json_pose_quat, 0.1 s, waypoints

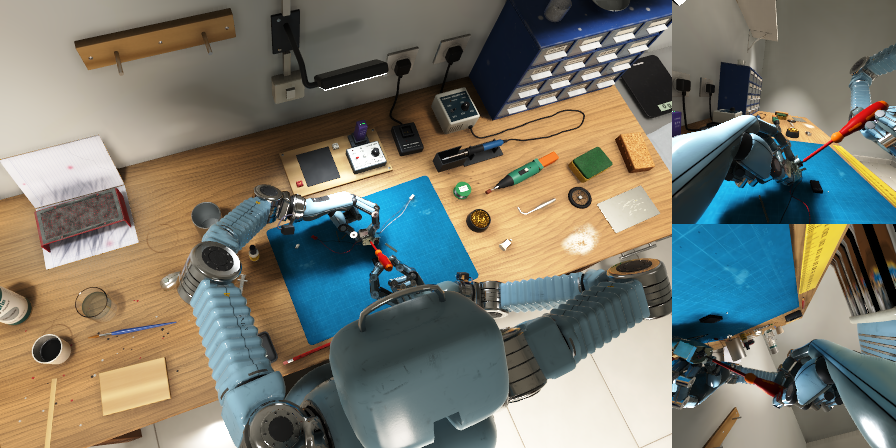R 328 -132 145, 87 26 42, -18 96 -23, 15, tips 16 72 126, 25 103 127, 7 104 127, -10 65 57, -22 62 51. L 445 -136 52, -72 -28 -64, -20 96 -20, 16, tips 14 -73 127, 27 -104 128, 8 -106 127, -9 -64 58, -22 -62 51. Camera 100 156 1187, 32 -19 -93, -34 -94 8
{"right": {"position": [0.328, -0.132, 0.145], "rotation": [0.843, -0.147, 0.517, 0.014], "gripper": 0.015, "thumb": [0.016, 0.072, 0.126], "index": [0.025, 0.103, 0.127], "middle": [0.007, 0.104, 0.127], "ring": [-0.010, 0.065, 0.057], "little": [-0.022, 0.062, 0.051]}, "left": {"position": [0.445, -0.136, 0.052], "rotation": [0.405, 0.048, -0.903, 0.134], "gripper": 0.016, "thumb": [0.014, -0.073, 0.127], "index": [0.027, -0.104, 0.128], "middle": [0.008, -0.106, 0.127], "ring": [-0.009, -0.064, 0.058], "little": [-0.022, -0.062, 0.051]}}

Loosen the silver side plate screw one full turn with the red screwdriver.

{"right": {"position": [0.310, -0.133, 0.165], "rotation": [0.836, -0.187, 0.515, 0.031], "gripper": 0.001, "thumb": [0.018, 0.086, 0.121], "index": [0.025, 0.094, 0.125], "middle": [0.006, 0.094, 0.125], "ring": [-0.010, 0.064, 0.058], "little": [-0.021, 0.062, 0.051]}, "left": {"position": [0.443, -0.136, 0.049], "rotation": [0.399, 0.051, -0.905, 0.134], "gripper": 0.002, "thumb": [0.017, -0.088, 0.121], "index": [0.025, -0.094, 0.125], "middle": [0.007, -0.095, 0.125], "ring": [-0.010, -0.064, 0.058], "little": [-0.021, -0.062, 0.051]}}
